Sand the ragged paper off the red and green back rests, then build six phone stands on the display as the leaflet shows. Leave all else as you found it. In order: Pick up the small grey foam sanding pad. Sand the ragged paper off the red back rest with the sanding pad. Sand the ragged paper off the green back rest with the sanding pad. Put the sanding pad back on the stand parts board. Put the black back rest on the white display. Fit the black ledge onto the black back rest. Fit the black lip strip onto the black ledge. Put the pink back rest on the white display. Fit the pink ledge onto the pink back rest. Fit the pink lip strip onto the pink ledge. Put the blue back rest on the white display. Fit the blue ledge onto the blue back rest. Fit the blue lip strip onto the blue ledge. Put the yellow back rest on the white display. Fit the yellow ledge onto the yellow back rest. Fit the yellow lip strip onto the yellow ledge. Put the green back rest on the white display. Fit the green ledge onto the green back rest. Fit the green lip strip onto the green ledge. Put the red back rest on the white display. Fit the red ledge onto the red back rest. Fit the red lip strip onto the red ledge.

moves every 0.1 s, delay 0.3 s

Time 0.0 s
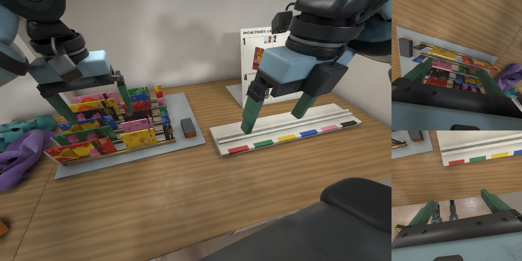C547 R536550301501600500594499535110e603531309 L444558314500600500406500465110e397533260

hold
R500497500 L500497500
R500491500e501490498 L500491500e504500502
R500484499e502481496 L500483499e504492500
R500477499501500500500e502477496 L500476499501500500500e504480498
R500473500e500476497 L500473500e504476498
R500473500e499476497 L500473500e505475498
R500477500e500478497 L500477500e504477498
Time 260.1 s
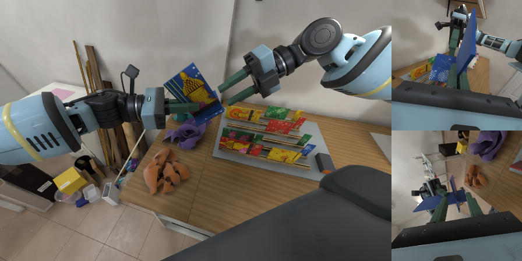C547 R521556333419558490557582507048e625546294 L500558324599504514514499401003e392545262

R548525499499507482500
R549526499500506482500
R550526499500506483500
R550525499499507483500
R550524499499507482500
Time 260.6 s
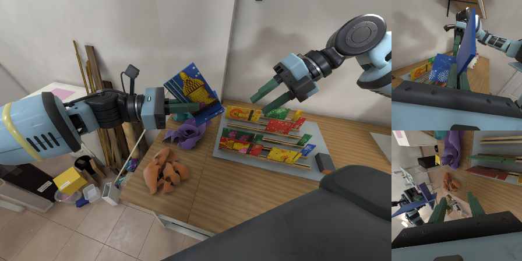C547 R547568332439579498579561498048e634543282 L500558324599504514514499401003e392545262

R550524498499506482500
R550525498499506482500
R550524499500507483500
R550524498500507483500
R546521498500507482500e504500490
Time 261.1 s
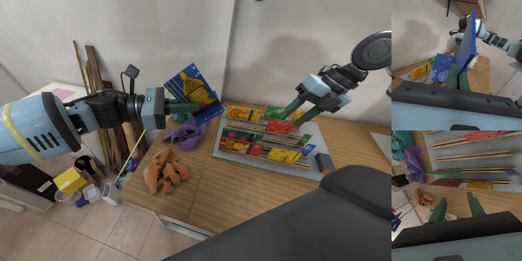C547 R575581332468595503594532487048e639541270 L500558324599504514514499401003e392545262

R540519499500506483500
R532520499500505488500
R524522498499503492500
R515522500500501496500
R508522500
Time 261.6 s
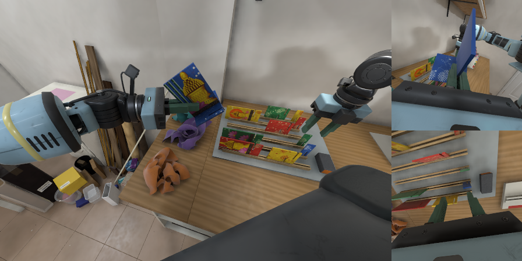C547 R599593331498600505597504475048e642540264 L500558324599504514514499401003e392545262

R503513500
R501504500
hold
hold
R499506499
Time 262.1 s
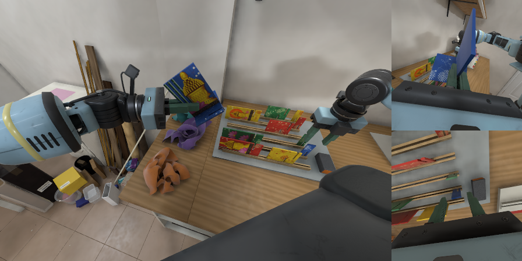C547 R604602331501600505597500474048e642539263 L500558324599504514514499401003e392545262

R498513498
R498517499
R499518499
R500516500
R500513500
hold
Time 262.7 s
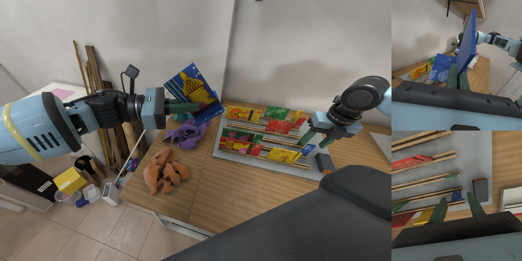C547 R603608330501600505597500474048e642540263 L500558324599504514514499401003e392545262

R499502500
hold
R500500500500500500460
R500500500500501500460
R500500500500501500461
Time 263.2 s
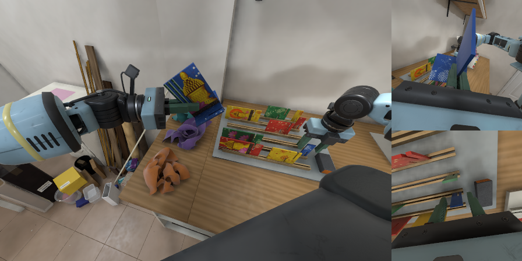C547 R603612330501600505597500474048e641540264 L500558324599504514514499401003e392545262

hold
hold
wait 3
R501490500
R502478501500499500500
R501468501
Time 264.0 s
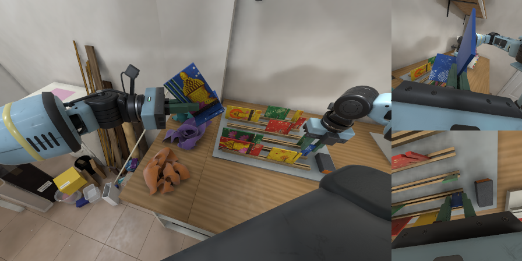C547 R603612330501600505596500473025e641540264 L500558324599504514514499401003e392545262

R500461500
R498455500
R494452500499500501500e500504503
R486458499500499504500
R480466499500497507500
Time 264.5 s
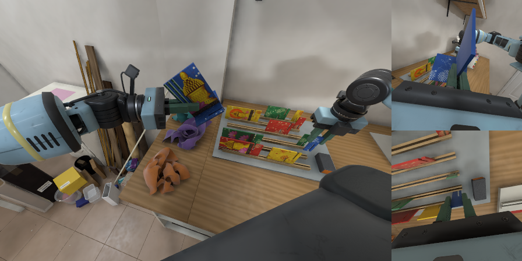C547 R603596330501600505597500474025e642538262 L500558324599504514514499401003e392545262

R474473498500495512500
R469478498501494516500
R465479498501494517500
R461478497501494517500
R460477497501494517500 L500500500
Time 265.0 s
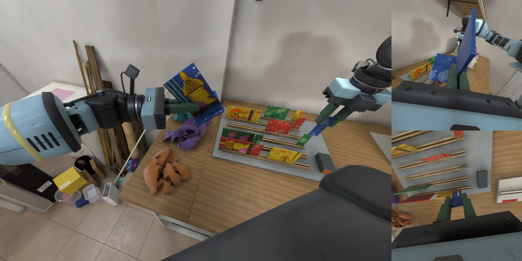C547 R593576329487599505597514479025e641539264 L500558324599504514514499401003e392545262

R460477497501494517500
R460477497501494517500
R460476496501494517500
R461476496501494517500
R461476497501493517500
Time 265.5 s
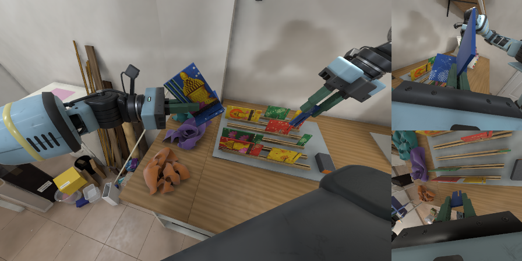C547 R571564328456590504589545491025e640540269 L500558324599504514514499401003e392545262

R461476497501493517500
R462476496501494517500
R466479496501494517500
R471483497501494516500
R472490497501496511500
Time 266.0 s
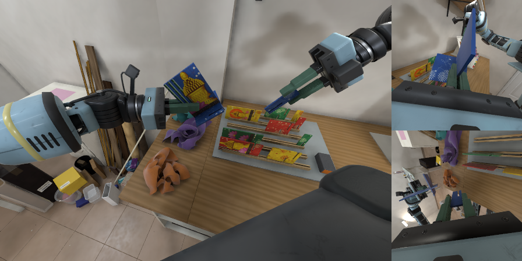C547 R549551326430571498571570502025e637541276 L500558324599504514514499401003e392545262

R472497498500499506500
R474504498
R480508498e495500510
R489506498
R497502499501500500500
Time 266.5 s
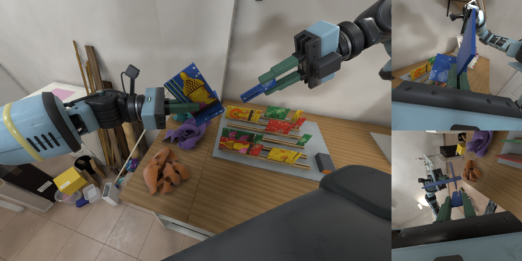C547 R533545324417555493555583507025e633543283 L500558324599505514514499401003e392545262

hold
hold
R494504500
R488508500
R484510499
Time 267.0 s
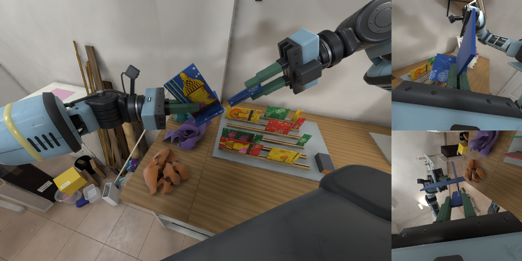C547 R529547324417555494555583508025e632543284 L500558325599504514514499401003e392545262

R484510498
R485510497
R488509498
R493505499
hold
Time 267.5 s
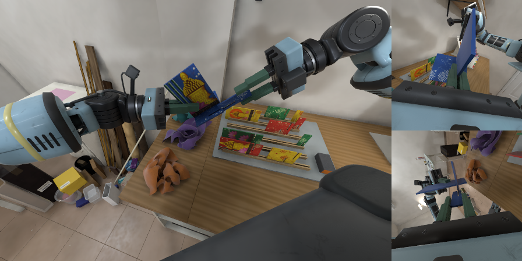C547 R522552323417555493555583508025e629544289 L500558324599504514514499401003e392545262

R500500500
hold
R499500500
R496503500
R493505500500500501500
R492506499
R492505499
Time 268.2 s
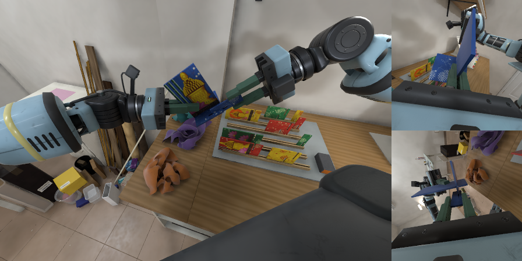C547 R519554323417555494555583508025e628545290 L500558325599505514514499401003e392545262

R495503499
R499501500500501500500
hold
hold
R494504499
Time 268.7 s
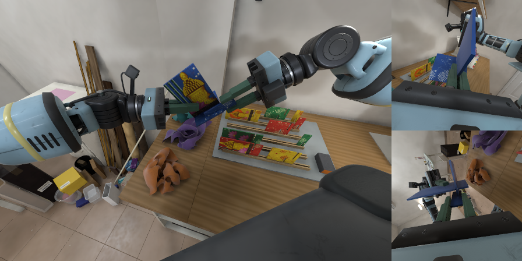C547 R515556322416554494554584508025e627546292 L500558325599504514514499401003e392545262

R487508498
R485510498e494500508
R487509499
R490506499
R492505499
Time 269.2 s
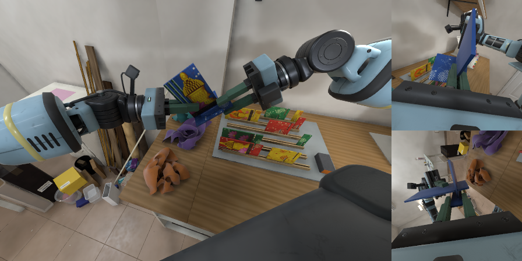C547 R512558322416554494554584507025e625546294 L500558324599505514514499401003e392545262

R495503499
hold
hold
hold
R502499501
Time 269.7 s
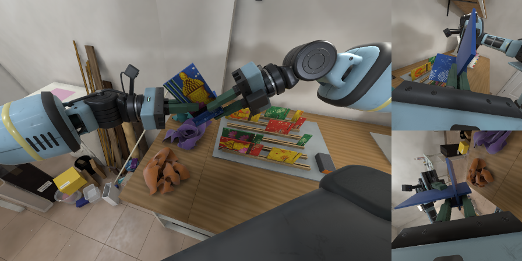C547 R508561321416554494554584507025e623546296 L500558324599505514514499401003e392545261

R505497501
hold
hold
hold
R501498501500500500523
hold
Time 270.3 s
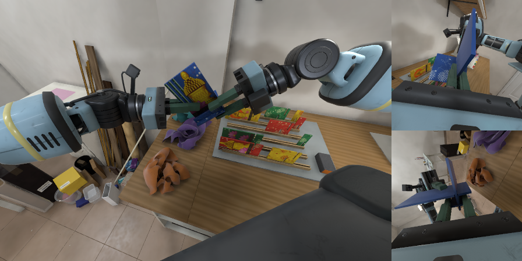C547 R509560321416555494554584507025e624546295 L501558324599504514514499401003e393545262

hold
R501500500
R502499500
R509494501
R519488501
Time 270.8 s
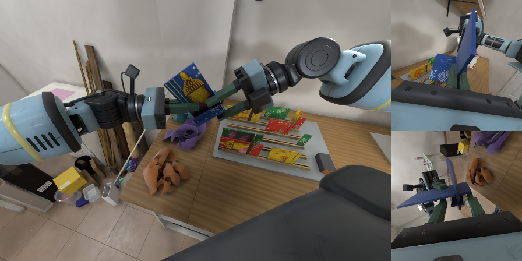C547 R509560321416555494554584507048e624546295 L500558324599504514514499401003e392545262

R528482501
R532480501
R528484500
R520490498500499500500 L500500501
R510495498 L500500506497498502500
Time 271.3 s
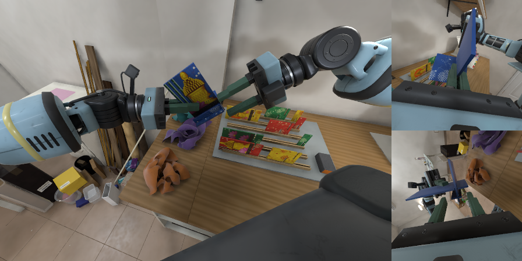C547 R519554322416555494554584507048e630544288 L500558324599504514514499401003e392545262

L501499511494496505500
L502499515492495507500e509472505
L502501516490494507500e512469506
L502503514490494506500e511476505
L502505512491495506500
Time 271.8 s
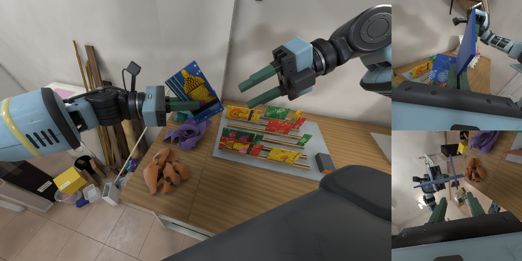C547 R526550321416555493554584508048e632543284 L501558328598510517518494402003e395538263

L502507514491494507500
L502510515490494507500
L502510512491495506500
L501507509494496504500
R500500500 L500504505497498502500
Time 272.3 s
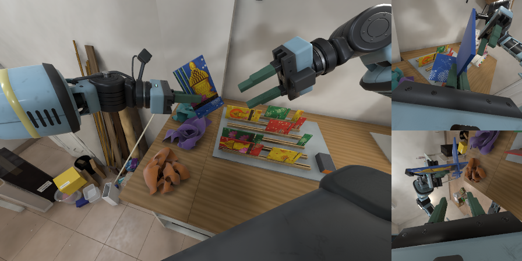C547 R526550321417555493554584508048e632543284 L502561336593526524530479407003e402526266

L499502501499499501500
hold
hold
B499499499
B496496493
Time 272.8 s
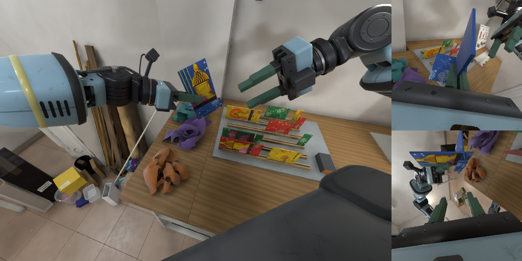C547 R526550321417555493554584508048e632543284 L502564339590534526536473411003e405523267

B491491482
R502500499500500500500 B485484470
B479478459
L504499499 B474473450
B470471444
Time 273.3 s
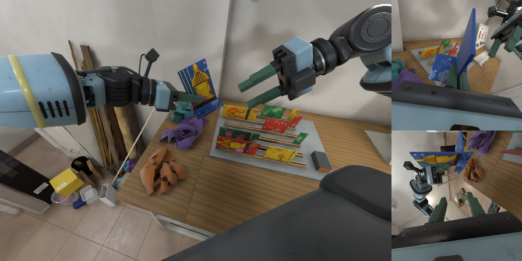C547 R526550321417555493554584508048e636543281 L502564339591533526536473411003e408523268

B469469440
B469469439
B470470442
B472473447
B476477455
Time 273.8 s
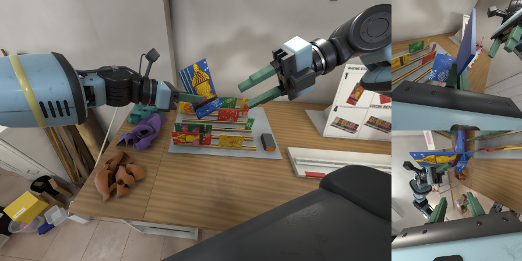C547 R526550321417555493554584508048e636543280 L502564339591534526536473411003e409523268

B482482464
B488487476
B495494488
B500497494
B503494490
